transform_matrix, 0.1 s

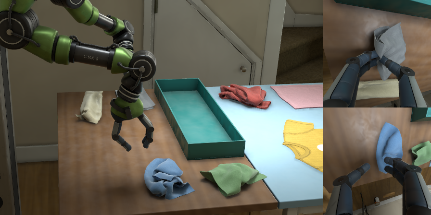R 314 -272 123, 25 0 -97, 97 0 25, 32, tips 0 -25 145, 12 24 147, -12 24 147. L 377 336 59, 11 -24 -96, -3 -97 24, 0, tips 0 12 144, 12 -3 146, -12 -4 146. Base. Camera 127 -1543 788, 18 90 -39, 98 -18 4
right matrix: -0.004 0.969 0.247 0.314 1.000 0.004 0.003 -0.272 0.002 0.247 -0.969 0.123; gripper: 0.032; thumb: 0.000 -0.025 0.145; index: 0.012 0.024 0.147; middle: -0.012 0.024 0.147
left matrix: 0.994 -0.035 0.107 0.377 -0.008 -0.971 -0.241 0.336 0.112 0.238 -0.965 0.059; gripper: 0.000; thumb: 0.000 0.012 0.144; index: 0.012 -0.003 0.146; middle: -0.012 -0.004 0.146
base: 0.000 0.000 0.000

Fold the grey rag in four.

right index: 0.012 0.025 0.147
left matrix: 0.995 -0.041 0.094 0.376 -0.016 -0.969 -0.247 0.353 0.101 0.244 -0.965 0.047; thumb: 0.000 0.002 0.139; index: 0.012 0.006 0.142; middle: -0.012 0.003 0.142
